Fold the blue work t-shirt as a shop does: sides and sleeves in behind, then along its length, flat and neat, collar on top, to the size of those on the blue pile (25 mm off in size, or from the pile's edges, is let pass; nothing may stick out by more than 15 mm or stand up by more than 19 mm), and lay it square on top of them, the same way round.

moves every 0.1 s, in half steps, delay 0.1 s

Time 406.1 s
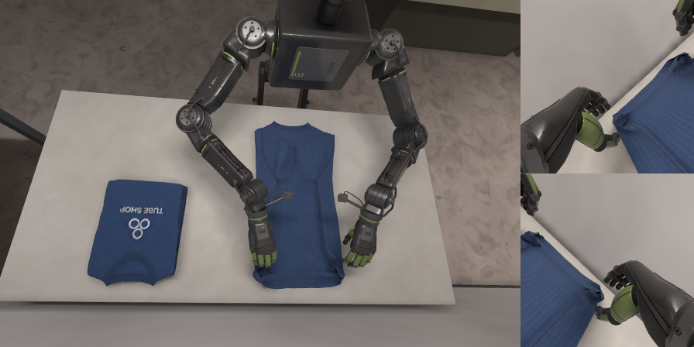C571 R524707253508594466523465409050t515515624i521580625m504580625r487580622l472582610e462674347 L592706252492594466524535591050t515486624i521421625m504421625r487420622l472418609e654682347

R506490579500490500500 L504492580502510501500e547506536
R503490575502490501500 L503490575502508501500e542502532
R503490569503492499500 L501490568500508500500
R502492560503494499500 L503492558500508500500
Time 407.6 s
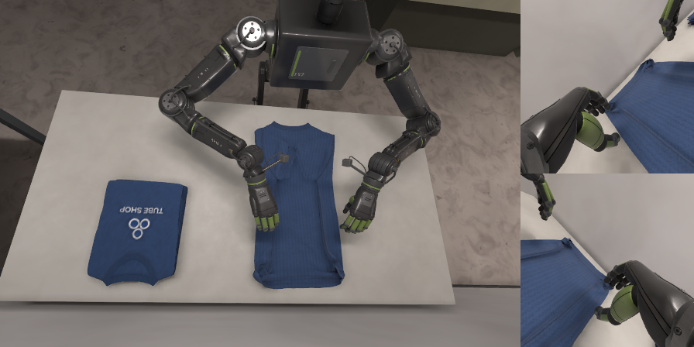C571 R525704275511594468531466411050t515515624i521580625m504580625r487580622l472582610e451674358 L593704275488594468532534588050t515486624i521421625m504421625r487420622l472418609e667683358

hold
hold
B497500500
B489499500
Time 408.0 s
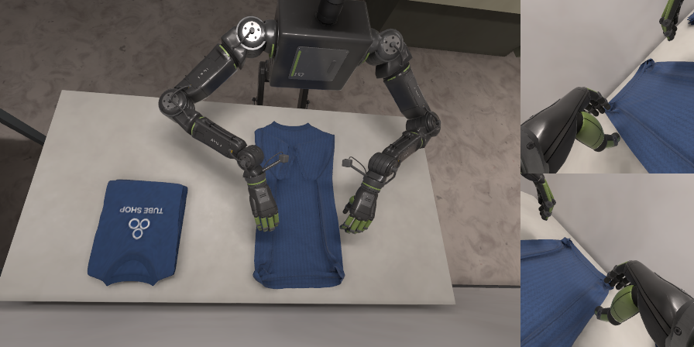C571 R525704276511594468531466411050t515515624i521580625m504580625r487580622l472582610e451674358 L593705275488594468532534588050t515486624i521421625m504421625r487420622l472418609e667683358

B478499500
B466498500
R500492511 B455498500
B447498499
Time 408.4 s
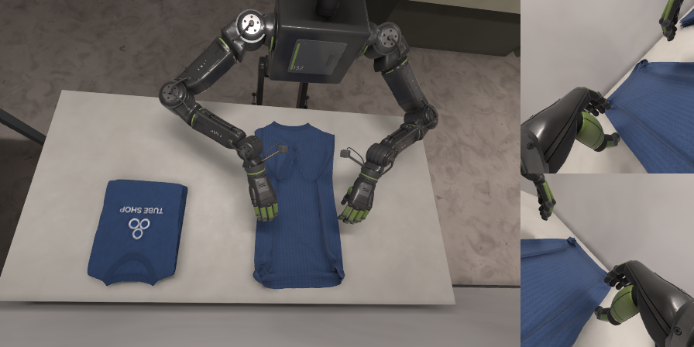C571 R524704289511594468531466411050t515515624i521580625m504580625r487580622l472582610e449674372 L592704289488594468532534588050t515486624i521421625m504421625r487420622l472418609e667683372

B441497499
B438497500
B436497500
B437497499
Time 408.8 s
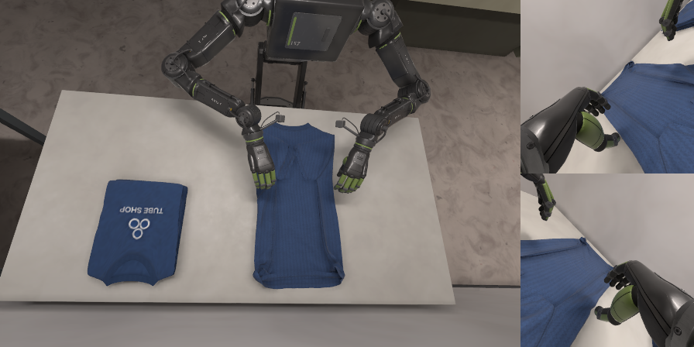C571 R523704317511594468531466411050t515515624i521580625m504580625r487580622l472582610e448674399 L590704316488594468532534588050t515486624i521421625m504421625r487420622l472418609e665683399

B439497499
B444497500
B451497500
B460498500
